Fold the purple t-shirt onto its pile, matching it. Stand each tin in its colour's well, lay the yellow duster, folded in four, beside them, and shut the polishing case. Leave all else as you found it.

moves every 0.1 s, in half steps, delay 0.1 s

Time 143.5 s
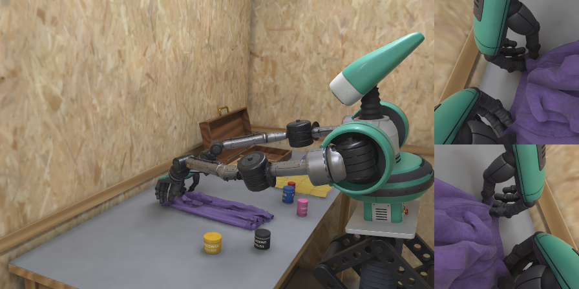C515 R475670677492597521404498472000t516544621i520561625m503558624r487554622l472556610e583604670 L458669649478597494534502406000t517456621i522440625m504441625r487446622l472444609e533610569

R502474504l501499500 L501474496500500500500i498519493l500501500
R504464498500500502500 L506464497
R508458497 L507462495m500509496
R511460495 L509460495500500502500t502476488
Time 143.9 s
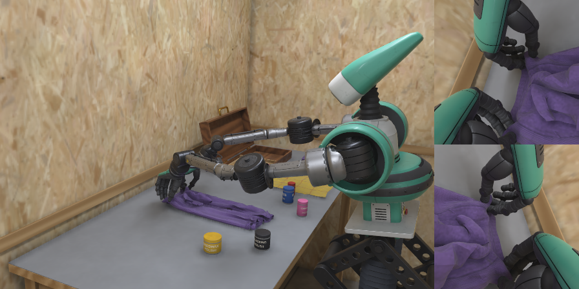C515 R476664677492597521404498472000t516544621i520560625m503558624r487554622l473555610e585602673 L459664648478597494534502406000t517456621i522440625m504442625r487446622l472444609e530610565

R513458494 L513458494r500501500
R515458492498500502500 L515458490502500500500
R519454490 L519456490502500500500i498519492l500501500
R523454489e522468531 L523454487
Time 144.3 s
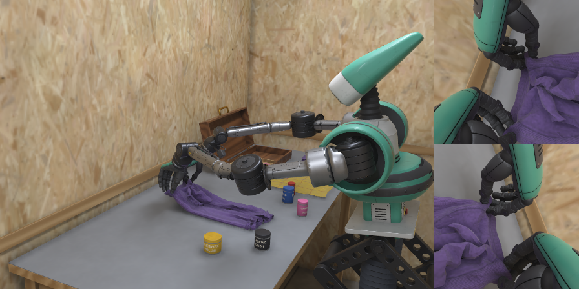C515 R478657676491597521404497472000t516544621i520560625m503558624r487554622l473555610e588597679 L461656647477597495534503406000t517456622i522440625m504442625r487447622l472445609e528609558

R526454485 L528454486
R532456482500500502500 L532454482502502500500
R536454481 L536456479e490488453
R540456479 L539458477502500500500
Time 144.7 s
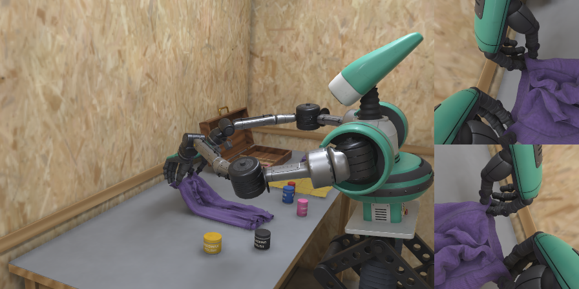C515 R484646672489597521404495472000t516544621i520560625m503558624r487554622l473555610e594591686 L468646644477597496534505406000t517456622i522440625m504442625r487447622l472446609e525608550

R543458476498500500500 L543458476
R547464474 L547462474500500500500
R549464474500500502500 L551466473500500502500
R553468471500500502500 L555470471
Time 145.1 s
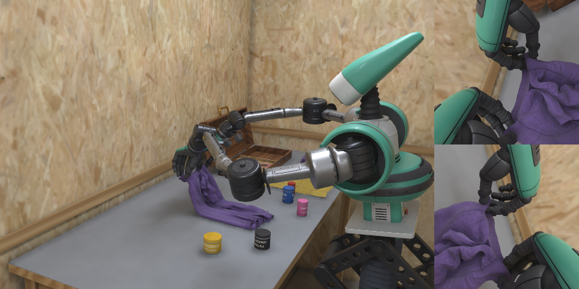C515 R492639668489597521404495472000t516544621i520560625m503558624r487554622l473555610e601586692 L475638639476597497534506406000t517456622i522440625m504442625r487447622l472446609e523606540

R556472469 L558474468502500500500
R558476468498500500500e537482521 L560476466
R560482468500500502500e539482521 L562482466502502500500
R562486468e535488518 L562488466
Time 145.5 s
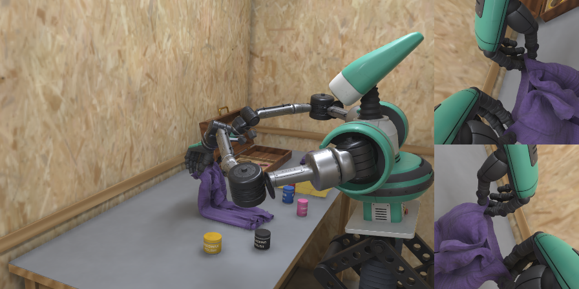C515 R505633661487597521404493473000t516544621i520561625m503558624r487554622l473555610e609583697 L489632632475597499534508406000t517456622i522440625m504442625r487447622l472446609e524606530

R562494466500500500500e535496518 L562494466
R560498466498500500500e532500516 L562498466502500500500
R562506466e532500514 L562504466e511498456
R560508468500500502500e530502512 L560510466
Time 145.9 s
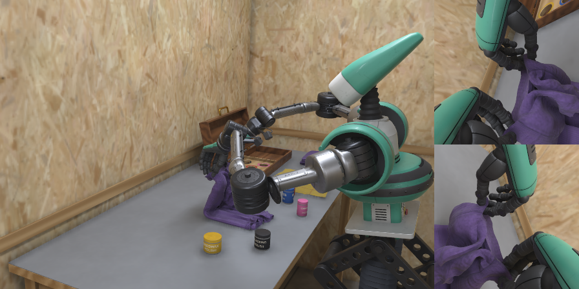C515 R518632654485597520404491473000t516544621i520561625m503558624r487554622l473555610e616581701 L502632625474597501533509406000t517456622i522440625m504442625r487447622l472446609e525607521

R558514468e526506511 L558514468500500500500
R557522471e524512511 L558522468500500500500
R551524473498500500500e521512509 L553526471
R547526474e519510508 L549526472502500500500
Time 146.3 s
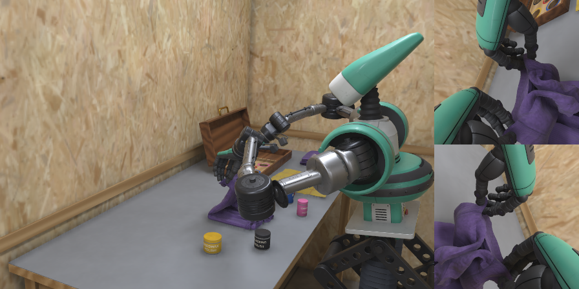C515 R530635647484597521404490472000t516544621i520561625m503558624r487554622l473555610e622583703 L514635618474596501533510406000t517456622i522440625m504442625r487447622l472446609e527607513

R545534474500500502500e513514504 L547532474
R541534477 L541532477
R538538481 L538540479500500500500
R534538484 L534540482
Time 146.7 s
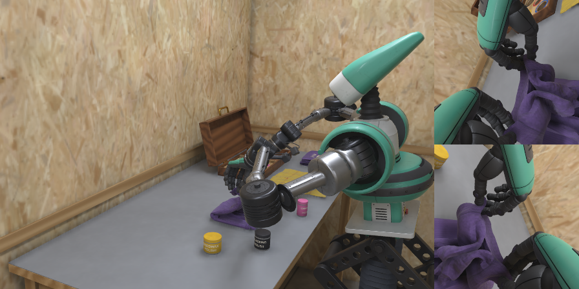C515 R538642642482596520405488472000t516544621i520561625m503558624r487554622l473555610e625585704 L523642613474596502533511406000t517456622i522440625m504442625r487447622l472446609e531609506

R530540484498498500500 L528540484502500502500
R525540487 L524540485
R521542489500500502500 L521540487
R519542490 L519540490500502500500
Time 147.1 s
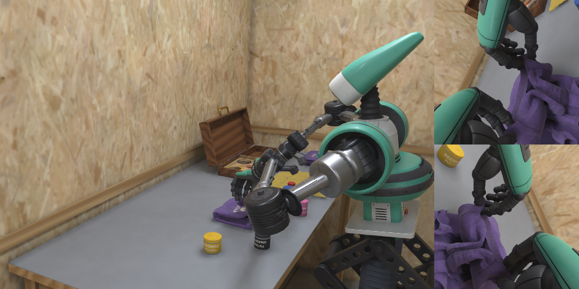C515 R544649640482596519405488472000t516544621i520561625m503558624r487554622l473555610e627590705 L528649610473596503533513407000t517456622i522440626m504442625r487447622l472446609e534612502

R515540492500500502500 L515540492
R512538496 L511538493502500500500
R508536497e498516498 L507536495
R506534497500500502500e498514498 L506534497
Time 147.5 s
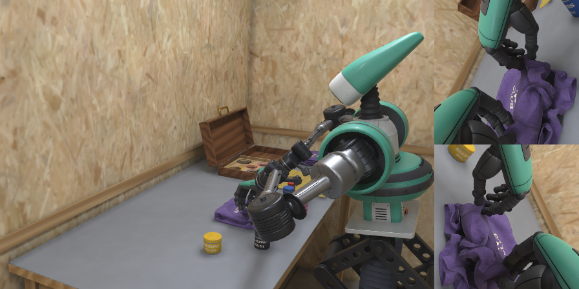C515 R547658638481596520405487472000t516544621i520561625m503558624r487554622l473555610e627595705 L531658608473596504533513406000t517456622i523440626m504442625r487447622l472446609e536615500

R504532498e498514498 L504532498500500502500
R502528500 L502526498
R502516500 L502516498
L500506500
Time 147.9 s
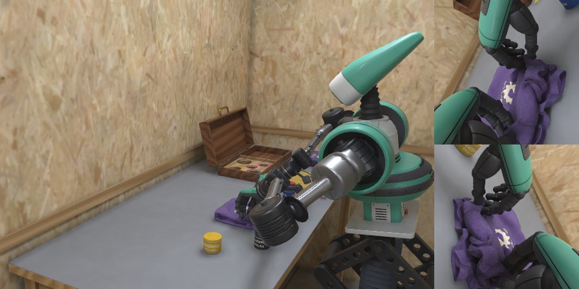C515 R548664638480596520405486472000t516544621i520561625m503558624r487554622l473555610e626598704 L532664608472596504533514407000t517456622i523440626m504442625r487447622l472446609e538617499

R500500500
hold
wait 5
R498496502 L498494500
R496488502 L494488503
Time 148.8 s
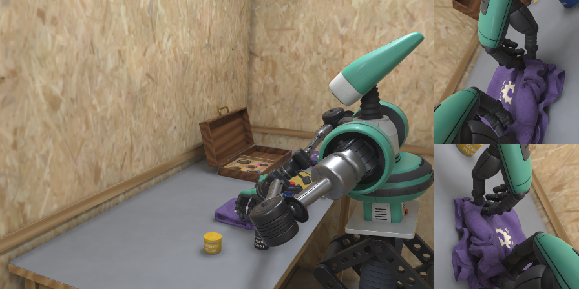C515 R548665637480596520405486472000t516544621i520561625m503558624r487554622l473555610e626599704 L532665608472596505533514407000t517456622i523440626m504442625r487447622l472446609e538618499

R492476503 L491476505
R489466505 L489466507
R483458508 L485458508
R481452508 L481452510
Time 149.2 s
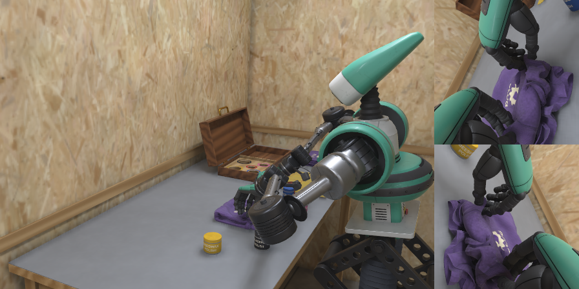C515 R546661638480596520405486472000t516544621i520561625m503558624r487554622l473555610e626597705 L531661609472596505533514407000t517456622i523440626m504442625r487447622l472446609e537616500

R477450511 L477452513e483478510
R473452513 L475454513
R470458514 L472456516
R468460514e492474499 L468460518
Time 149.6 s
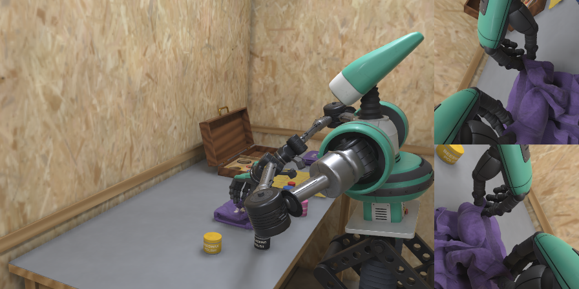C515 R541651641480596520405486472000t516544621i520561625m503558624r487554622l473555610e626592705 L526651611472596504533514407000t517456622i523440626m504442625r487447622l472446609e534612502

R464462517e492474499 L464462519
R462462519e492478497 L462462519502500500500
R462464519e492480497 L462464519
R462464519 L462466519
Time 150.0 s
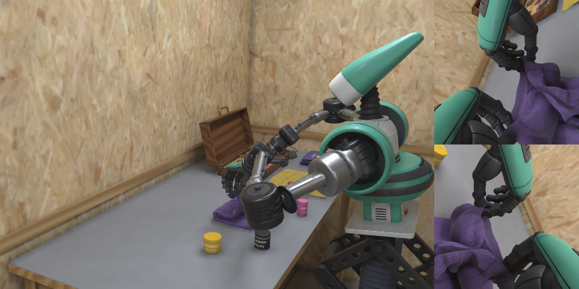C515 R534643644480596520405486472000t516544621i520561625m503558624r487554622l473555610e624587704 L519643615472596505533514407000t517456622i523440626m504442625r487447622l472446609e531610506

R462468519 L460468519
R458472521498500502500 L458472519
R457480524 L456480522
R457486524 L456486522
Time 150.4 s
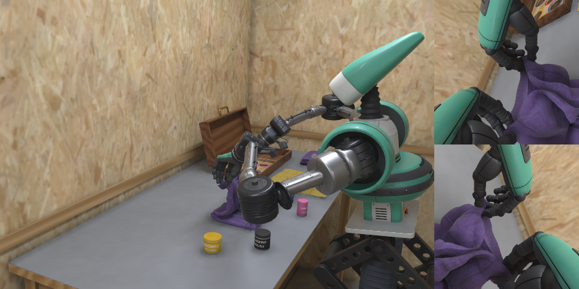C515 R526636648480596520405486472000t516544621i520561625m503558624r487554622l473555610e622584703 L511636619472596505533514407000t517456622i523440626m504442625r487447622l472446609e529608510

R455492524i500481493 L455492524
R452496522e474492489 L453496524
R458500521 L458502521
R466502518m501491497r500499500 L466504516
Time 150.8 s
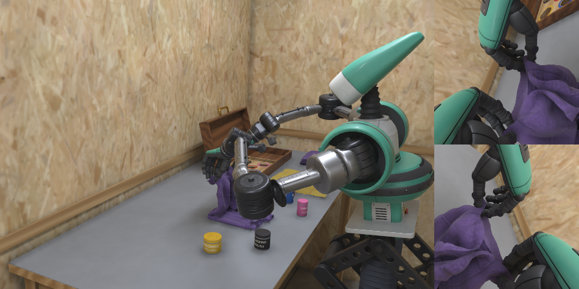C515 R516634653479596519405485472000t516544621i520560625m503558624r487554622l473555610e618583702 L501634624472596505533514407000t517456622i523440626m504442625r487447622l472446609e527608516

R481504510t503524488 L481502508
R498504500 L498504500
R517504492m501490496l500499500 L517504492e503496490
R530506486i500481492 L530506486e506496481
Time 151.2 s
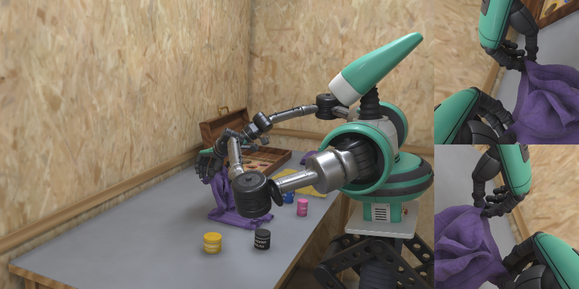C515 R512635655479596519405485472000t516544622i520560625m503558625r487553622l473555610e615583701 L497635627472596505533514407000t517456622i523440626m504442625r487447622l472446609e526608518

R540510481r500499500 L540508481
R543514476t503525487i499480492 L543516476
R544520478 L543522476
R542526479 L542526479
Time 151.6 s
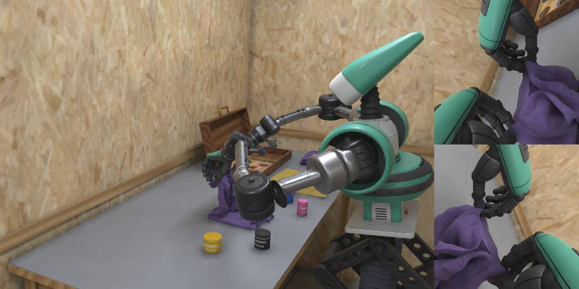C515 R518637652479596519405485472000t517544622i522560626m504557626r487552622l473554610e619584702 L503637624472596505533515407000t517456622i523440626m504442625r487447622l472446609e528608514

R540532481 L540530481
R538536481 L538534481
R536538483500500498500 L536538481
R534540484 L534540484
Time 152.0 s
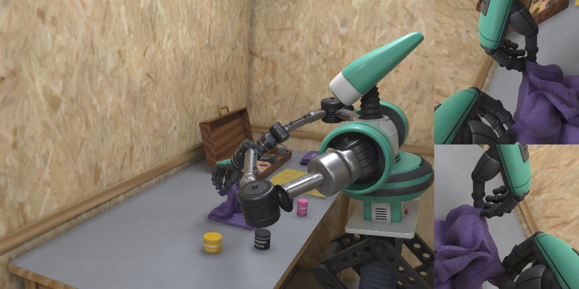C515 R527644648479596519405485472000t516544622i520560626m504557626r487552622l473554610e622588704 L512644619472596505533515407000t517456622i523440626m504442625r487447622l472446609e530611509

R532542484e504516501 L530542484
R528544484e502516500 L528544484
R525546487 L527546487
R523546489 L523544489
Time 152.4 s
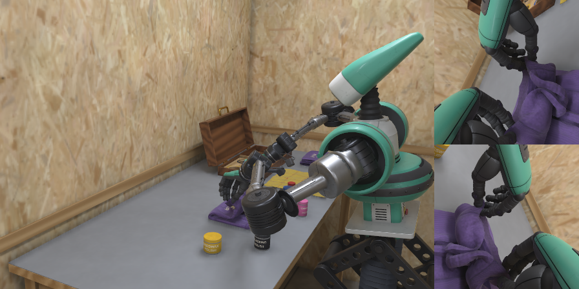C515 R533651645479596519405485472000t516544622i520560626m504557626r487552622l473554610e623591704 L518651616472596505533515407000t517456622i523440626m504442625r487447622l472446609e533614505

R519546492 L519546490
R513538494 L513538492
R509528495 L509528495
R506518497 L506516497
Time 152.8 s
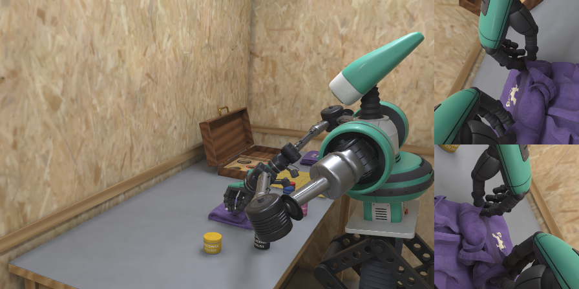C515 R538661642479596519405485472000t516544622i520560626m504557626r487552622l473554610e624596704 L522662613472596505533515407000t517456622i523440626m504442625r487447622l472446609e536617503

L502508498e496496501
L500502500e496494501
hold
hold
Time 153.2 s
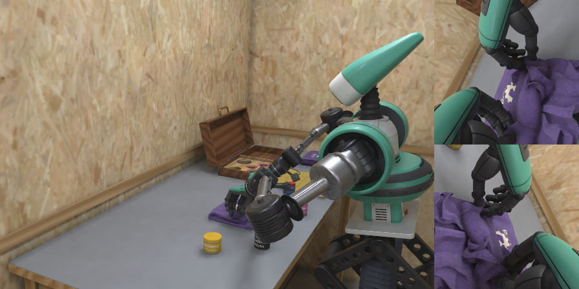C515 R538664642480596519405485472000t516544622i520560626m504557626r487552622l473554610e624598704 L523664613472596505533515407000t517456622i523440626m504442625r487447622l472446609e536617503

hold
R502500500t502520490i500483494m501492496r500502500l499502500 L502498500t502480490i498516494m501507497r500498500l500498501
R502498500t501503497i500494497m500501498r500508500l499509500 Lt500497498i498505497m500499499r500492500l500491501
R502496500t499485502i500506500m500510500r500516501l499515500 L502496498t499515502i498494499m500491500r500487500l500487501
R502496498t499480503i500510500m500512500r500512500l500514500 L502496498t498520503i499490500m500489501r500490499l500486500
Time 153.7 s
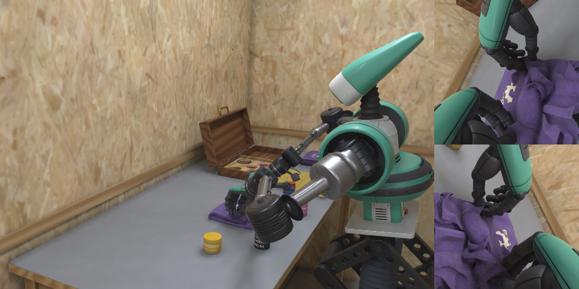C515 R539664642480596519405485472000t516544622i521560626m504558625r487554622l472557610e624598704 L523664613472596505533515407001t517456622i522440625m504441625r487445622l472443610e536617503

R504496498t499478503i500512500m500511500r500509499l500510500 L502496498t499522503i500489501m500490501r500491500
R504496498t499489501i500506500m500505500r500506499l501505499 L502496500t499511501r500493500l501494499
R502496500t500497500r500504500 L502496500t500503500i500499500m500499500
R502496500 L504496499
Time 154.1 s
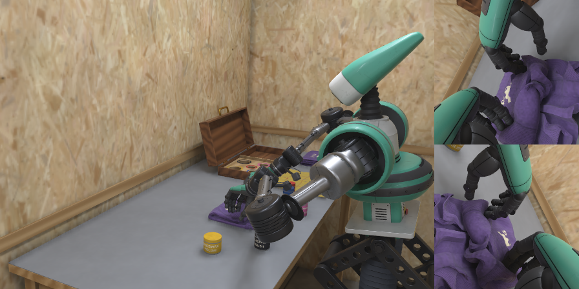C515 R539663641480596519405485472033t515523624i521570625m504570625r487568621l472572609e625598704 L523663613472596505533515407033t515477625i521429625m504430625r487432622l472429610e536617502

R502496500
R502496500t500498500i500503500m500503500r500503500l500503500 L502496498t500502500i500498500m500497500r500497500l500498500
R502492500500502498500 L502492498500498498500i500497500l500497500
R502484500497504494500m500502500 L502484498497496494500
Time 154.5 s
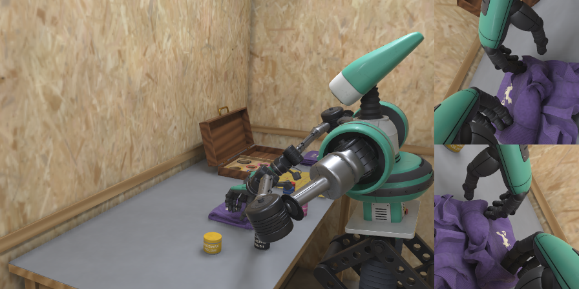C515 R539662641480596519405485472032t515523624i521570625m504570625r487570622l473573609e625597704 L524663612472596505533515407032t515477624i521430625m504430625r487429622l473427609e536617502

R500472502491508491500e498476502 L500472500496494486500
R497462504486510488500t500499500 L494460501496490482500t500501500
R489458511484514486500 L487458506497486478500
R478458517482518486500 L477460511501482476500
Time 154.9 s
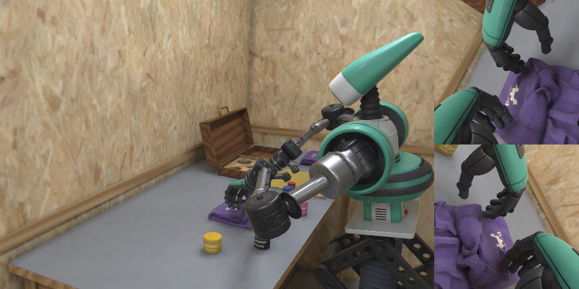C515 R540657642486598514403490477037t515521624i521573625m504573625r487573622l473575609e625594704 L524657612480598502538510408037t515479624i521427625m504427625r487426622l473424609e534615504

R467464522480522486500 L466466516503478477500
R459474525481524490500 L456474520503476479500
R453488530483524494500 L451488524504476481500
R451500530483524496500 L447500527506476483500
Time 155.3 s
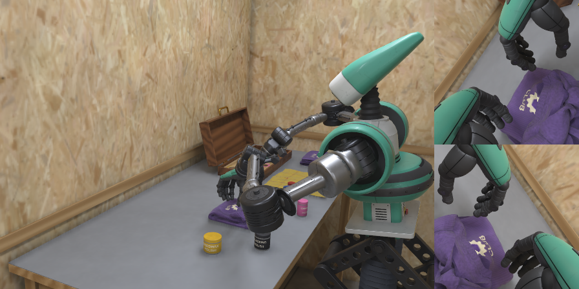C515 R535651645496600504401496490038t515521624i521573625m504573625r487573622l473575609e623590704 L519651615494600501550504414037t515479624i521427625m504427625r487426622l473424609e531613508

R451512530485524496500e479504493 L447510529506476487500
R453520528486524498500e477506491 L451520526507476489500
R459526523488520500500 L457526524507480491500
R468528520490516499500 L464528519505482493500
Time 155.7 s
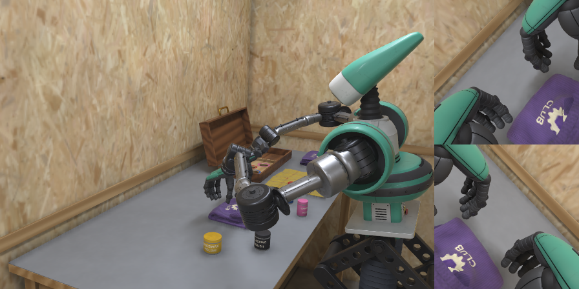C515 R524652651499600492401500510038t515521624i521573625m504573625r487573622l473575609e619591702 L508652621506600506566500425037t515479624i521427625m504427625r487426622l473424609e529616515

R478520515494512501500 L475520513503488496500
R487512508498508500500 L487514508502492498500e499500508
R494504503 L494506503
hold
